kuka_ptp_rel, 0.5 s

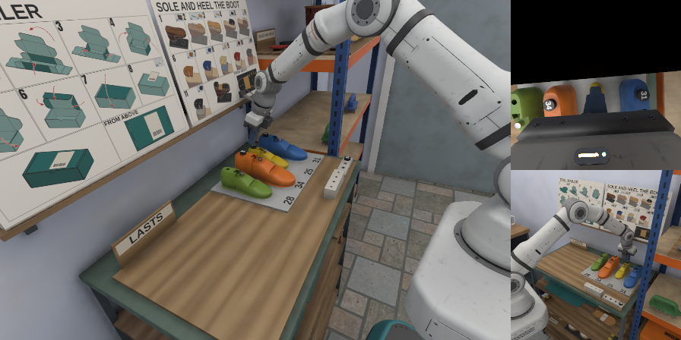R joints 7 48 77 12 37 -29, 776 -59 100, 33 8 -94, 24 -97 0, 0. Torso joints 482. Base. Camera 145 565 501, 61 -61 -51, -73 -68 -7

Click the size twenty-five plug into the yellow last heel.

PTP_REL {A1 0.03, A2 1.39, A3 -0.01, A4 0.38, A5 -1.24, A6 -0.50}
GRIP(0.5)
